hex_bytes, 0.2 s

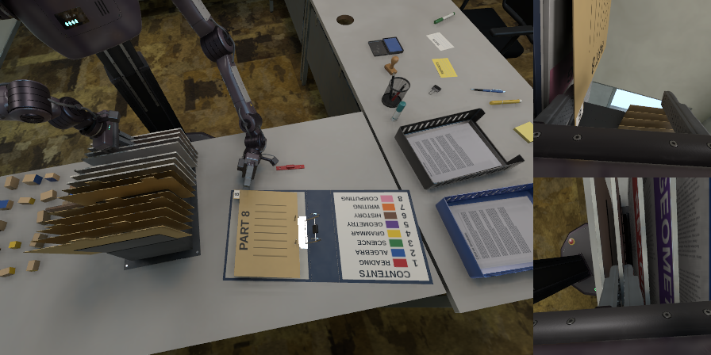R -474 662 477, 28 94 20, 17 16 -97, 4. L -117 797 361, -14 -3 -99, 22 -98 0, 100. Base. Camera 1616, -5 89 46, 100 5 0

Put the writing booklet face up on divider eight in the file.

8078047F0800800800FFF7F07F77F1800800800164800800800
